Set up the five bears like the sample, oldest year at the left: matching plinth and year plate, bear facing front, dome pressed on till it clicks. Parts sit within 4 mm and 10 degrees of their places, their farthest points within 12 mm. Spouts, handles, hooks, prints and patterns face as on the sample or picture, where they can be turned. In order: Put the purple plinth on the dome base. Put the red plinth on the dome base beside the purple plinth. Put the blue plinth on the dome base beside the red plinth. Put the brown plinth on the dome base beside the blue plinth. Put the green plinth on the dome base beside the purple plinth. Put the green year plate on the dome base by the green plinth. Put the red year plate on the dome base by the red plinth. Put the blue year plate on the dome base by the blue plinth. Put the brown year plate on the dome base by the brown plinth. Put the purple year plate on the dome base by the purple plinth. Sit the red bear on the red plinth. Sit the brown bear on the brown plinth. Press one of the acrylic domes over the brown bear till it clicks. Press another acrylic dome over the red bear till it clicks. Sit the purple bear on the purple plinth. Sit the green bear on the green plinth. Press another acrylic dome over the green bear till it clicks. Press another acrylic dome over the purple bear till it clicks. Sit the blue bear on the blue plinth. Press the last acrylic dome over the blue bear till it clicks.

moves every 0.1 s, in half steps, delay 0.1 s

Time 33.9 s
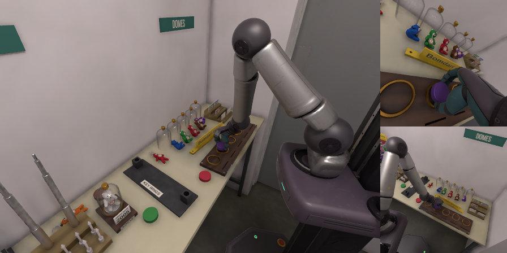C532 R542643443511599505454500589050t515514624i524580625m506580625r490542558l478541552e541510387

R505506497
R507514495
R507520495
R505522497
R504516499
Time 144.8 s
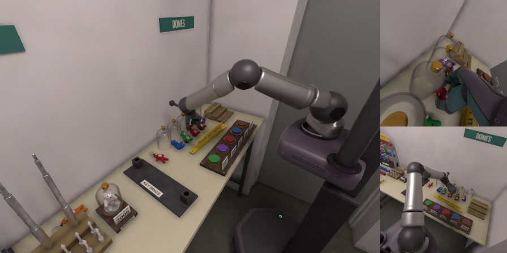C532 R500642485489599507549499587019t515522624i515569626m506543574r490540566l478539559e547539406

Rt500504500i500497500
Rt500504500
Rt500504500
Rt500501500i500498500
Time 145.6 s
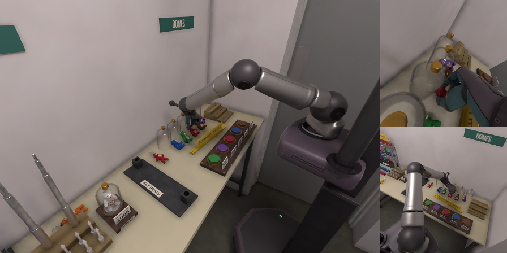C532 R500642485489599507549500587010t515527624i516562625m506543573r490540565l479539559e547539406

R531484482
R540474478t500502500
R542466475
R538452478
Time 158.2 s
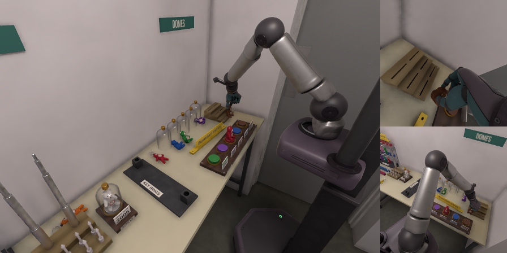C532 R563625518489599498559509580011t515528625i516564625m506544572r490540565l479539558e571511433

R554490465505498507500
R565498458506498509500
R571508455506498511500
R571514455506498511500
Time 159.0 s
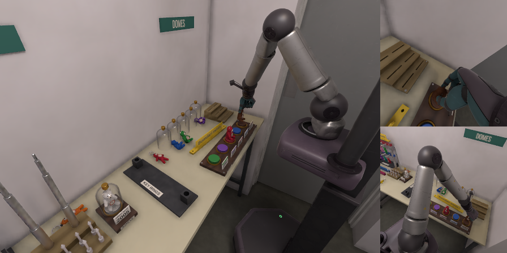C532 R580627507480598504557509582011t515528625i516564625m506544572r490540565l479539558e574505427

R516520491
R509516496
R506512499
R504510499
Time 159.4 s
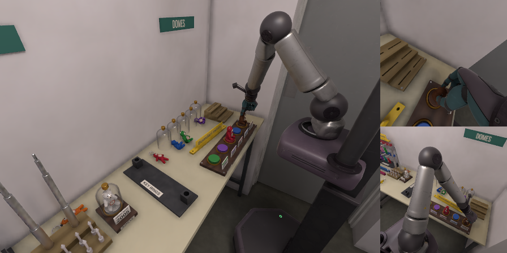C532 R583630506479598505557508582011t515528625i516564625m506544572r490540565l479539558e573507427

hold
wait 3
R502498500t500500499i499500500
Rt500496500i500504501m500499501
R502496500t500493500i500508501r500500501l500500501
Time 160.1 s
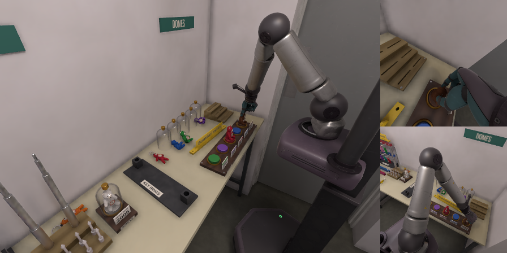C532 R583631506479598505557508582011t515528624i515564625m506544572r490540565l479539558e572508428

R502492500t500492500i500509500m500500502
R502480500m500500501
R504468499r500500501
R504456499
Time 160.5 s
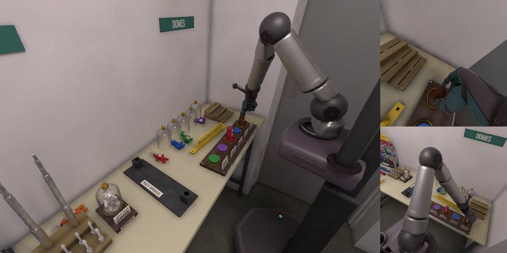C532 R583630506479598505557508582023t515520624i515573625m506544574r490540565l478539559e572507427

R504454499
R502466498
R502480500
hold
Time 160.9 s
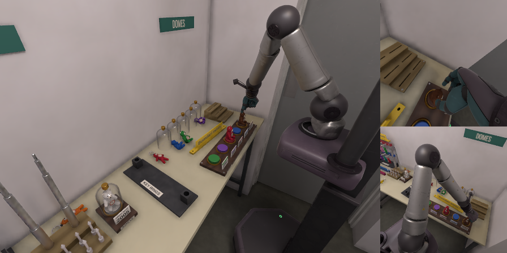C532 R583624505479598505557508582024t515520624i515574625m506544574r490540566l478539559e577502424

hold
hold
hold
Rt500499501i500502501m500500501
Rt500492502i501509502m499501512
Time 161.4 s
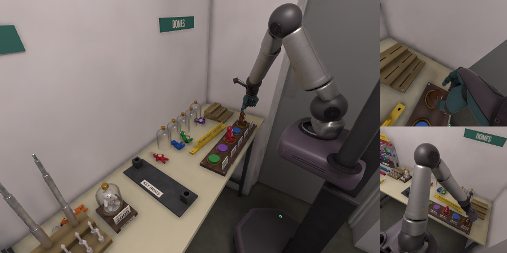C532 R583623506479598504557508582024t515520624i515574625m506544574r490540566l478539559e578501424

Rt500481501i504520501m498512532
Rt500474499i504523500m498541547
Rt500476497i506521497m500554538
Ri505513497m502545519
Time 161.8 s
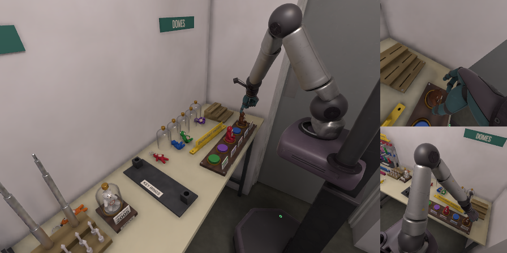C532 R583623506479598505557508582069t515498625i519597626m504566617r490540566l478539559e578501424

Rm502529502
Rm501513499
hold
R494494501500496500500t500511502i501483502m500489500
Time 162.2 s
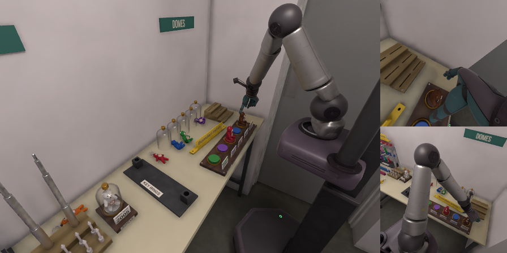C532 R583623506479598505557508582096t515488623i523606624m506606625r490540566l478539559e578501424

R479486508500492500500m500488500
R453480520502486500500t500514501i500486501m500489500
R421476534502476498500t500510500i500490500m500489500
R393476544503468495500t500509500i500490500m500488500e502504520
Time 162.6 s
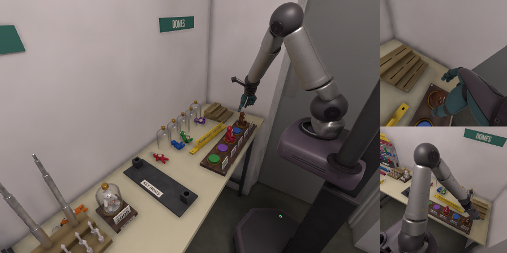C532 R579621507479598504553508584075t515501625i524589626m506593625r490540566l478539559e578501424

R374478552503462495500t500510500i500490500m500488500e500510531
R364480554503460495500t500510500i500489500m500488500
R362482556504460497500t500508500i500489500m500488500
R360484556504460497500t500509500i500493500m500489500
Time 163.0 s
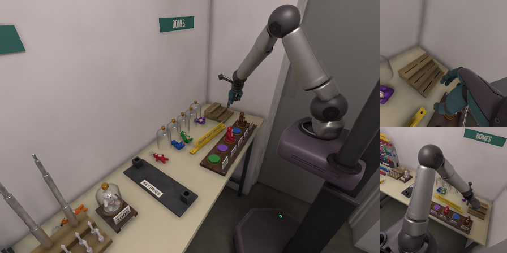C532 R559618515482598501535505593048t515513625i524575626m506578626r490540566l478539559e578502427

R360486556504460497500t500510500i500496500m500494500
R362488556504460497500t500501499i500497499m500498499
R360490556505460497500t500507499i499495499m500495499r500500498l501500499
R364492556506460499500t500503500i500500499m500499500r499500500l501500500
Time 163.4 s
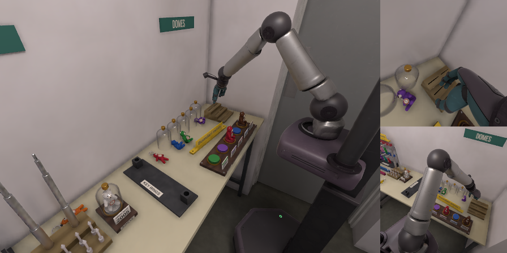C532 R536616524484599499514503599034t515520625i524569625m506570625r490540566l478539559e576507436

R368496553506460499500t500504500i500501500
R385498547504466499500r500500501l500500501
R411502536504474499500
R442504524502482500500
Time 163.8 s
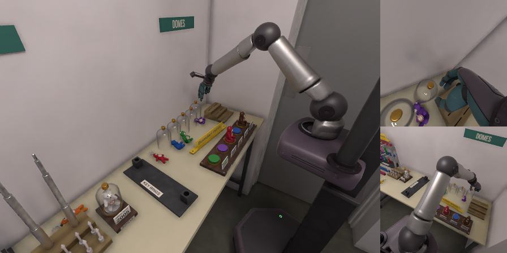C532 R516615533486599498493501600029t515525624i524569625m506569625r490540566l479539559e574515446

R470502512502490502500
hold
hold
hold
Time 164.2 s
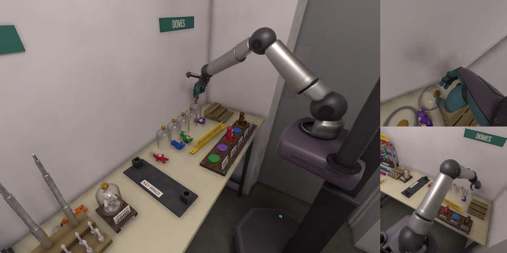C532 R510616535486599498487500599029t515525624i524569625m506569625r490540566l479539560e573520450

hold
R502512500
R502524500
R500532500
R498532500
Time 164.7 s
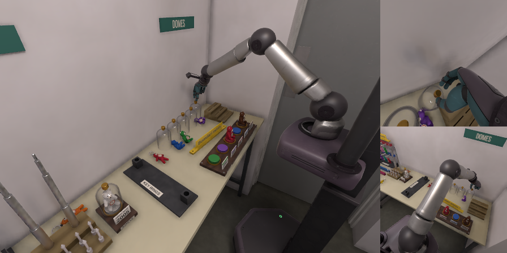C532 R510618535486599498487500599029t515525624i524569625m506569625r490540566l479539560e571521450

R498530500
R500526500
R500518500
R502508500
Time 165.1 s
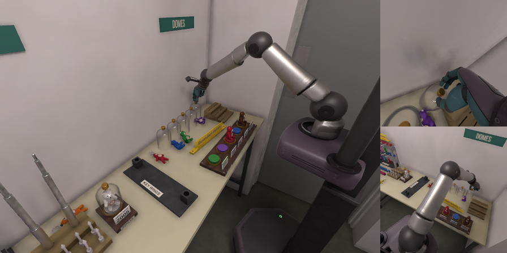C532 R509623535486599498487500599029t515525624i524569625m506569625r490540566l479539560e570524451

hold
hold
hold
hold
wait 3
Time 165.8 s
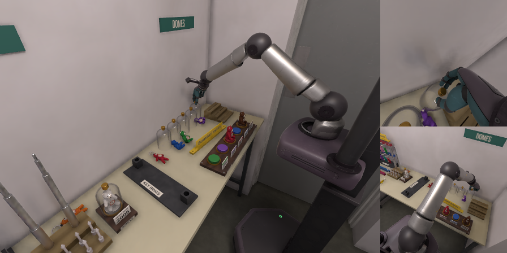C532 R509624535486599498488500599029t515525624i524569625m506569625r490540566l479539560e569524451

hold
R504498499t500505500i500496500m500495500
hold
Rt500505500i500496500m500495500
Rt500504500i500496500m500495500
Rt500504500i500496500m500495500
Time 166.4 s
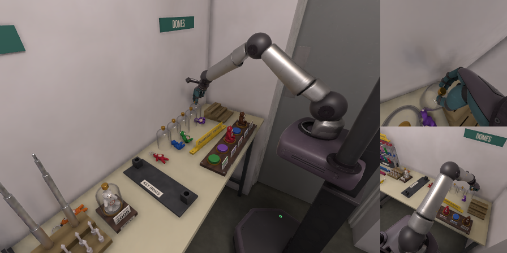C532 R509624535486599498488500599020t515529624i524565625m506563625r490540566l479539560e570524451

Rt500499500i500496500m500495500
Ri500495500m500500499
Rt500504499i500499500m500498499
Rt500508499m500498499r500500498l500501498
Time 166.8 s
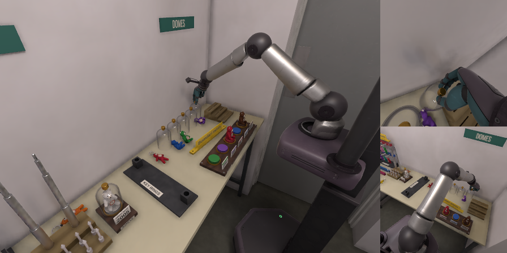C532 R509624535486599499488500599017t515528625i524560626m506561625r490540566l479539560e570524451

Rt500508498m500497499r500500497l501500497
R504490497
R504474499t500505499i499498499r500500497l500500498
R513446493l500501498
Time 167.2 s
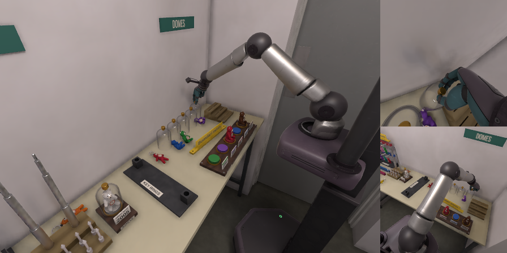C532 R509623535486599498488500599016t516531624i524562626m506561626r490540563l479539557e570524451

R528416486
R551400471r500501498
R577402458e569406460
R599418446
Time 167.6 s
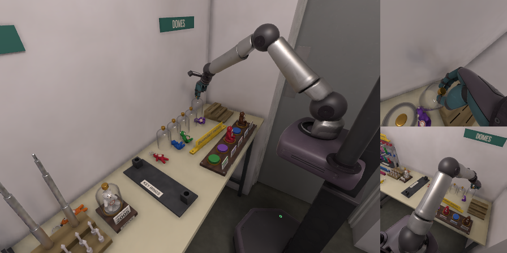C532 R514612532486599499488499599016t515531625i523562625m506561626r490541561l479540555e574516448

R614438438
R622458435
R625476432
R612492439
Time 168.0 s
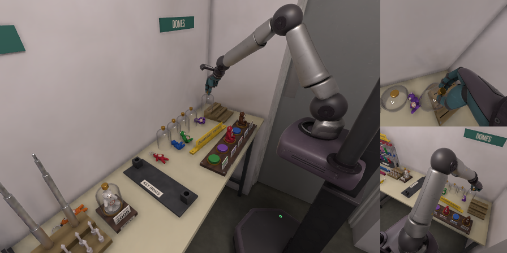C532 R534601522485599499488499599016t515531625i523562625m506561625r490541560l479540555e589499437

R590504449
R561508467
R533508481
hold
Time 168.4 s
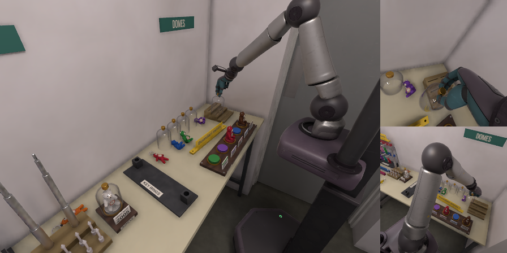C532 R545602516485599499488499599016t515531625i523562625m506561625r490541560l479540555e594494432

hold
hold
hold
R516486497
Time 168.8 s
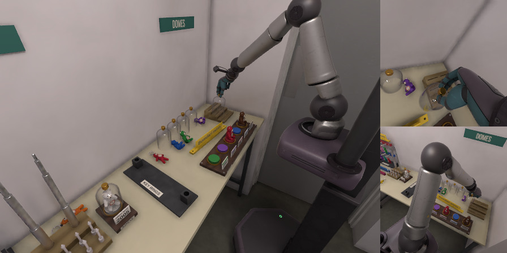C532 R546603515486599498488500599016t515531625i523562625m506561625r490541560l479540555e594494431

R531474492
R556464485500500498500
R578462480
R591466476
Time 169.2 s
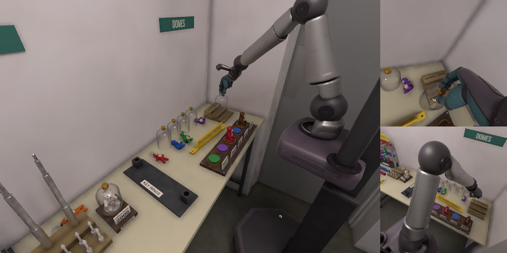C532 R551599514486599499488500599016t515531625i523562625m506561625r490541560l479540555e598492430

R597470475
R600476472
R603482473498500498500
R602490471
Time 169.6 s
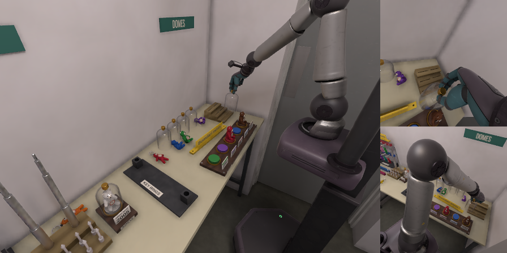C532 R566595510487599498488500599016t515531625i523562625m506561625r490541560l479540555e610487425

R599500474
R583524477
R564552481
R538582488500500498500
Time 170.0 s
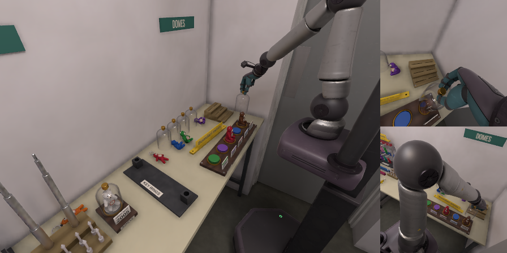C532 R581596506487599498488501599016t515531625i523562625m506561625r490541560l479540555e619485421

R521600494
R507600496
R504590497
R502566500
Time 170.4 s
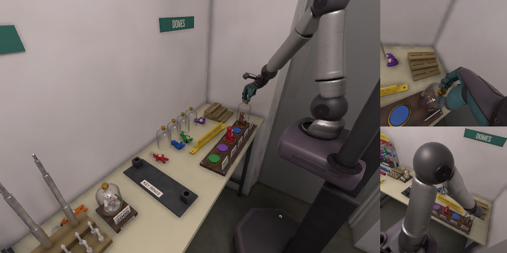C532 R584611505488599497488501599016t515531625i523562625m506561625r490541560l479540555e612487429

R504548499
R504536499
R504534497
R502534498
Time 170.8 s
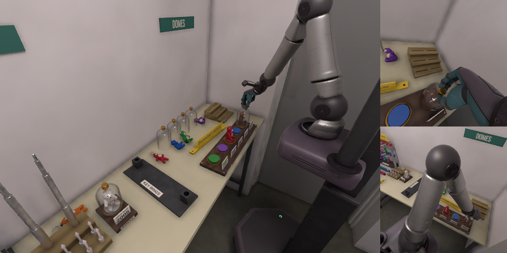C532 R584619505488599497488501599016t515531625i523562625m506561625r490541560l479540555e605491435

R502532498
R504532497i501500500
hold
hold
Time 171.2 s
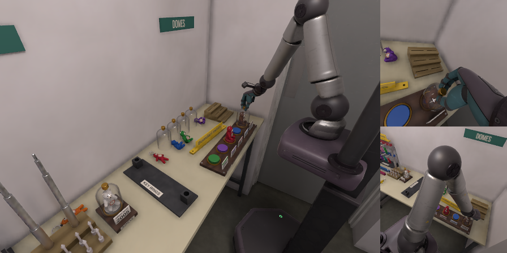C532 R584621505487599499487500599016t515529625i524561625m506559623r490541560l479540555e603493437

hold
R503520495
R503512495
R503502495
R503492495
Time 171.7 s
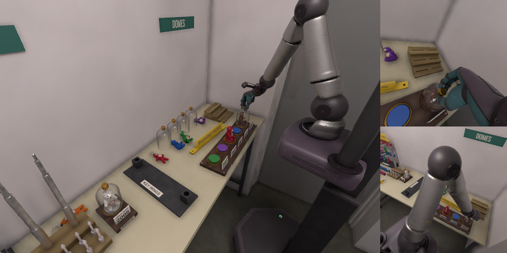C532 R584621505488599498487500599016t515529625i524561625m506559623r490541560l479540555e603493437

R504484497
R504480497i499499499
R504480499
hold
